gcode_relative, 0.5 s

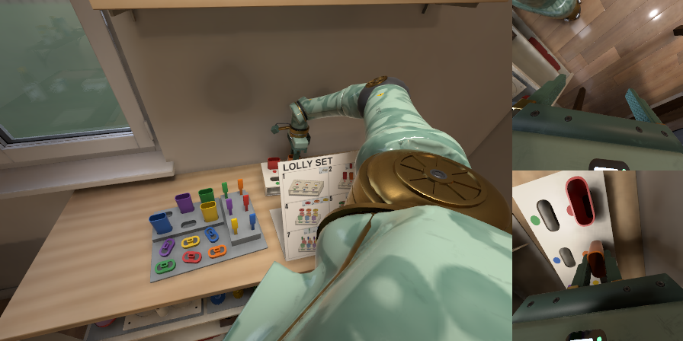R 350 -671 890, 0 1 -100, 67 -74 -1, 24. L 323 430 799, 0 0 -100, 0 100 0, 110. Base. Head -54 43. Camera 102 -67 1416, 43 -60 -68, -81 -58 0

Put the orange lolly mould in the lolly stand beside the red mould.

T1 G91 G1 X0.0 Y0.4 Z-5.9 A0.0 B0.0 C0.0 S0.0
